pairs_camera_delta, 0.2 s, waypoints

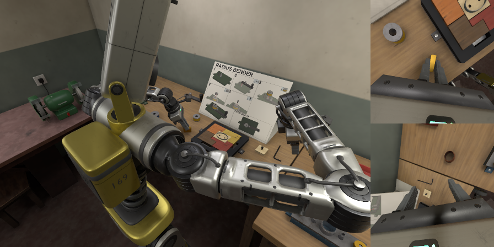R 385 60 722, 41 57 72, -18 82 -55, 78. L 7 16 1054, 48 69 54, -1 62 -78, 12. Base. Camera 702, -6 -78 -62

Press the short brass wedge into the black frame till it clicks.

R: position x=+0 y=+0 z=+0 rotation rx=+0.1 ry=+0.1 rz=+0.0 | L: position x=+0 y=+0 z=+0 grip=-12 | base forward=+0 left=+0 turn_left=+0.0
